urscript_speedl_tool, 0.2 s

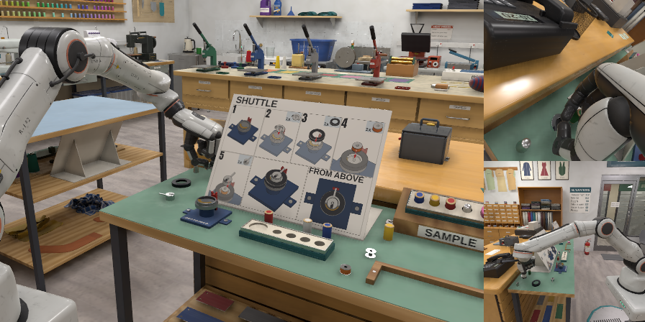R -90 415 1219, 9 100 0, 99 -9 -10, 0, tips 24 54 154, 26 77 156, 9 64 91, -15 60 82, -31 59 74. Camera 447, 1 31 95, 100 -2 0

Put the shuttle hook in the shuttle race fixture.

speedl(in_tool([-0.008, 0.007, -0.101, -0.24, 0.14, 0.01]), a=5)
rq_move(255)
set_thumb([0.000, 0.000, 0.000])
set_index([0.000, 0.000, 0.000])
set_middle([0.000, 0.000, 0.000])
set_ring([0.000, 0.000, 0.000])
set_little([0.000, 0.000, 0.000])
